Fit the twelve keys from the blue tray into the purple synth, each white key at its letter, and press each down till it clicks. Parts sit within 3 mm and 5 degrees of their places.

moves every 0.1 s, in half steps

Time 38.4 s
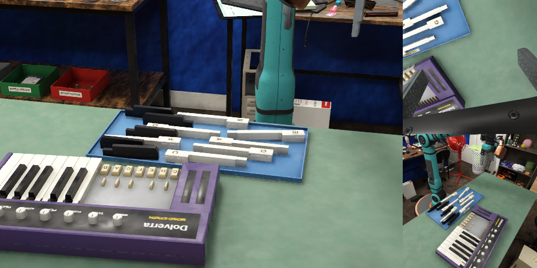C529 R553590505500600500593500464110

R500498503500500500460
R492504504500500500460
R480516508500498500460
R462532510496490502460
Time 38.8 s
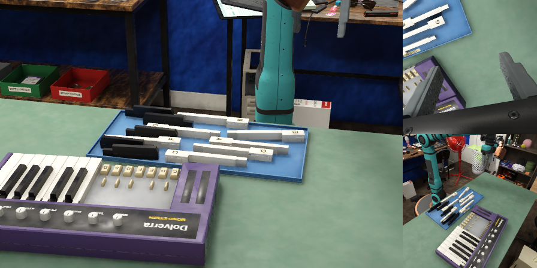C529 R551591505500600500594500465058

R448544512491474503460
R435558513485456504476
R424568515479440502500
R416578515474428502500
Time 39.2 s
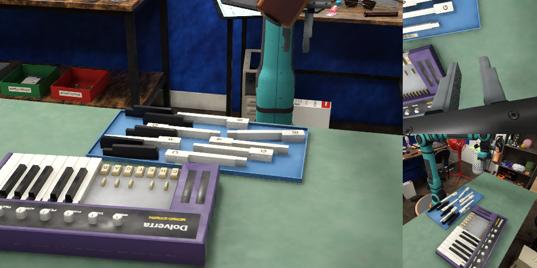C529 R541601507500600492599499489023

R413582517473422501500
R413584517471420499500
R414584518472420495500
R417586518473420493500
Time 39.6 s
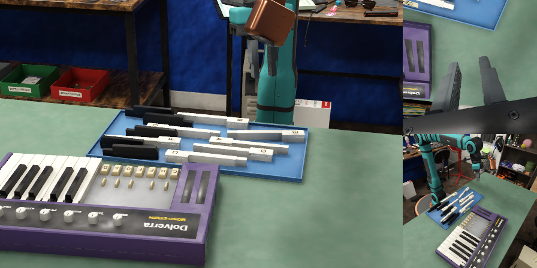C529 R527615509508597479594499533023

R419586519475420490500
R420586520475420487500
R419584522477420484500
R421584523479420481500
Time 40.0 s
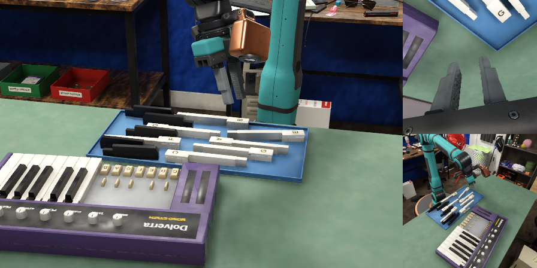C529 R515627512524593473574500567023

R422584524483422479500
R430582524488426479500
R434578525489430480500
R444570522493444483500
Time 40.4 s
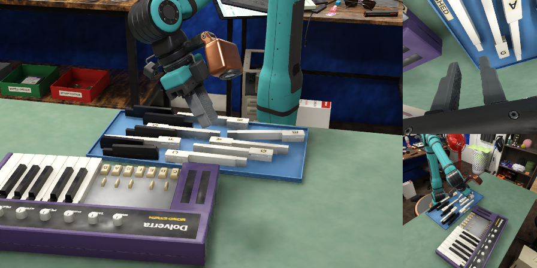C529 R503641515545587480540500592023

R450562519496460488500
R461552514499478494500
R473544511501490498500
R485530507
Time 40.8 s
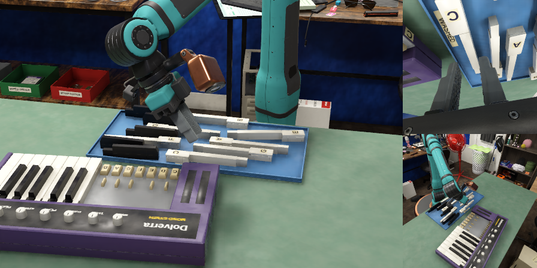C529 R495651518553584487523501597023

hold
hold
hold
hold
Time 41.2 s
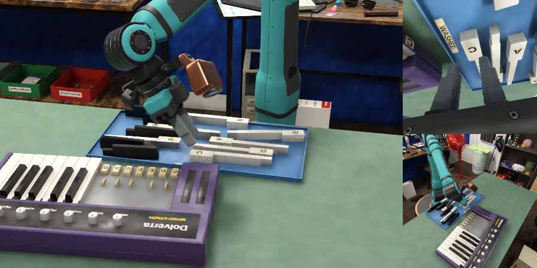C529 R495653518553584488523500597023

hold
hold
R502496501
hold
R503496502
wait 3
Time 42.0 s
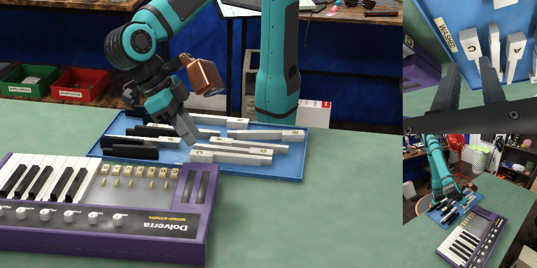C529 R495652518553584488523500597023

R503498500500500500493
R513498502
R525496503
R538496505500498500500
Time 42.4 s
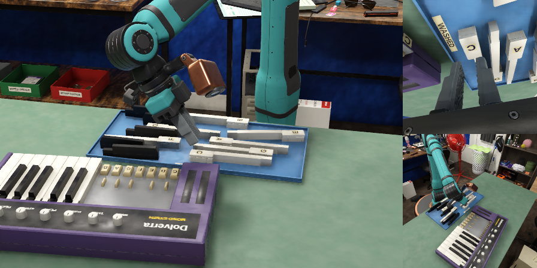C529 R496652518553584488523500597016

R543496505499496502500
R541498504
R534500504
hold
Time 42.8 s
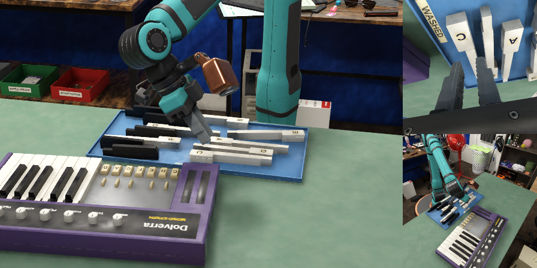C529 R502652519552584488521500598016

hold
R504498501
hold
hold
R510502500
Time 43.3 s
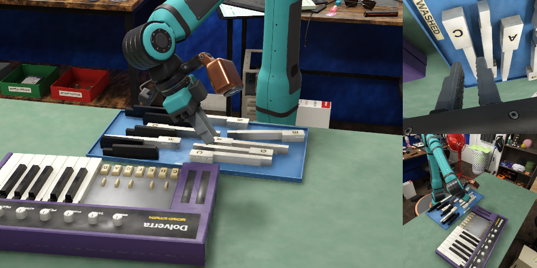C529 R504652519552584488521500598016

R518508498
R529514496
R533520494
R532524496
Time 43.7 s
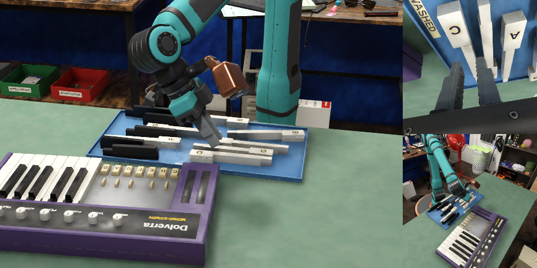C529 R508654518552584488521500598016

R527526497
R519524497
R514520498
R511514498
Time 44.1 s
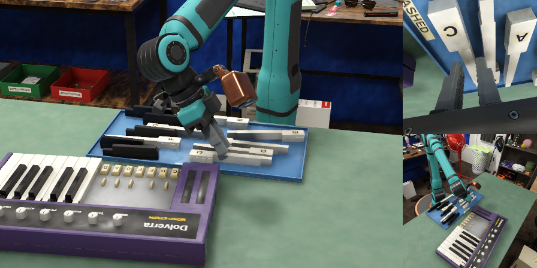C529 R511659517552584488521500598016

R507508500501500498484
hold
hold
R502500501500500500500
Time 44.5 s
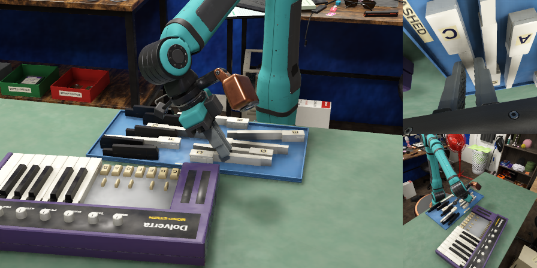C529 R512660517553584489521500598012

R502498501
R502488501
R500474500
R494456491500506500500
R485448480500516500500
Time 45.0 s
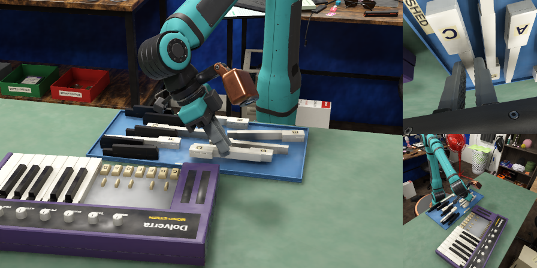C529 R512657517553584488522500598012

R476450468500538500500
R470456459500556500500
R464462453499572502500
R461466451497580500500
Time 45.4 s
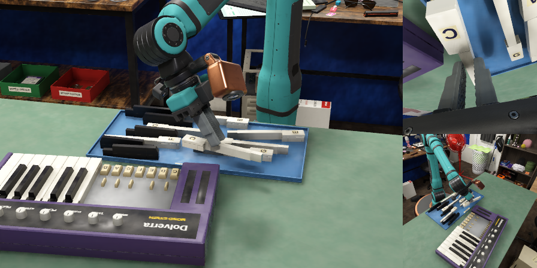C529 R506649509547584474551499586012

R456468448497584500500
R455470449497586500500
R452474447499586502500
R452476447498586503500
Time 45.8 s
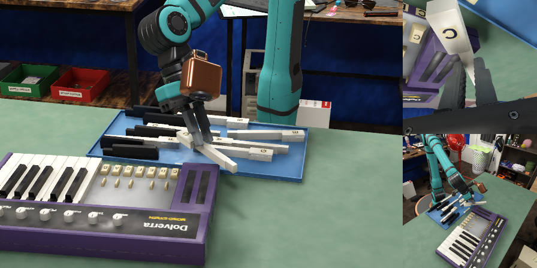C529 R499645501530584455584499553012

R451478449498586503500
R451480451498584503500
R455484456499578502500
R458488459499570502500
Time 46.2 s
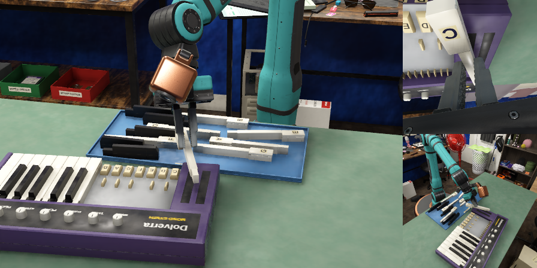C529 R491642493506585447599499511012

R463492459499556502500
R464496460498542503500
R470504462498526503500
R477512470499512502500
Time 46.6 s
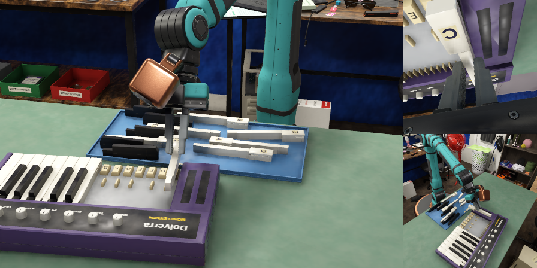C529 R486642486493584447599500488012

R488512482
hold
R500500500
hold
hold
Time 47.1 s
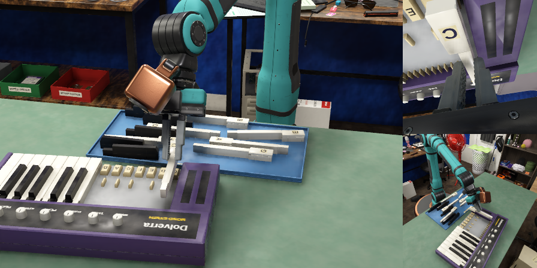C529 R485644484493584447599500487012

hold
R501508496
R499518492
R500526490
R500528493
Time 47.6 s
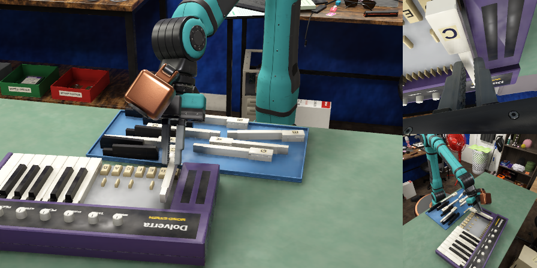C529 R484647483493584447599500487012

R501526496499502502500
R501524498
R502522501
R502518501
